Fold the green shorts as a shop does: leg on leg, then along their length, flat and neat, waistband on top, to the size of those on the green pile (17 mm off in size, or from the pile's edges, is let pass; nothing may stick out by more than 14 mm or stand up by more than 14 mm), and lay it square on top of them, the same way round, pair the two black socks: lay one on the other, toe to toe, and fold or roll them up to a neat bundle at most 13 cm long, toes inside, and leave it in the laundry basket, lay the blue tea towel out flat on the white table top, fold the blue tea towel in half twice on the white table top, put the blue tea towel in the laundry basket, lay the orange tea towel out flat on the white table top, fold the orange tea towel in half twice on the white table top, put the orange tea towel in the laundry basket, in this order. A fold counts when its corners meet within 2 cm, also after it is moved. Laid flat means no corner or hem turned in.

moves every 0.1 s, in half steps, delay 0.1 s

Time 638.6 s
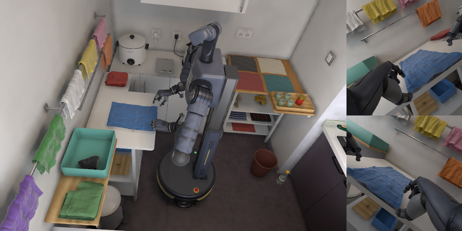C547 R496832591456586475414451484031t515515625i515579626m506544574r490540566l479539560e559765675 L494832532458586528585548479030t515484625i515422625m506457574r490460566l479461560e529778437

R501508498515484514500 L501508502488516515500
R501512498509488511500 L500514500490512512500e491498502
R500520500 L498520499496506507500e492502506
R498528499499498504500 L496528499501502504500
R496532499e493518488 L498534501
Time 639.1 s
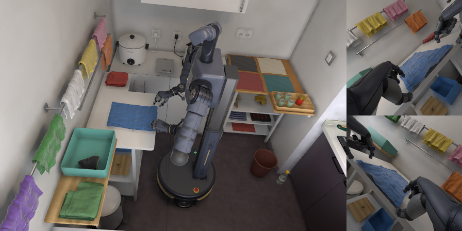C547 R496835590449583479424445467031t515515625i515579626m506544574r490540566l479539560e558766675 L494835533450583525574555463030t515484625i515422625m506457574r490460566l479461560e528777437

R498534499499500502500e491518487 L498534501501500502500
R496528501499500502500 L498528499
R498522501 L498520499
R498512499 L500510500502500501500
R500504500 L500504500
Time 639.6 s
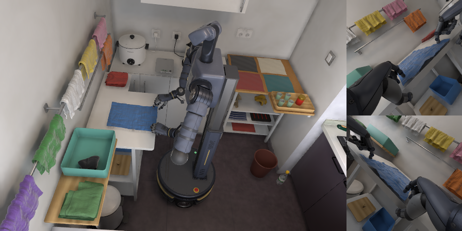C547 R495843590447582478425443467031t515515625i515579626m506544574r490540566l479539560e557770672 L493843533449582526573557463030t515484625i515422625m506457574r490460566l479461560e528780440

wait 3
L500500500
hold
R500502500 L500502500
hold
hold
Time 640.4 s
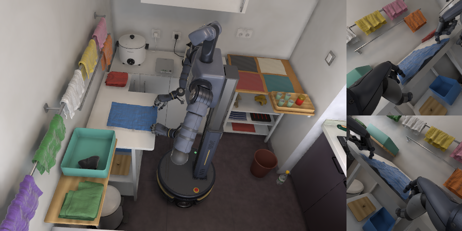C547 R495844590447582478425443467031t515515625i515579626m506544574r490540566l479539560e557771672 L493844533449582526573558463030t515484625i515422625m506457574r490460566l479461560e528780440

hold
L500502500
R500500500
R500502500
hold
R506500500 L506502500
R513500499 L513502499
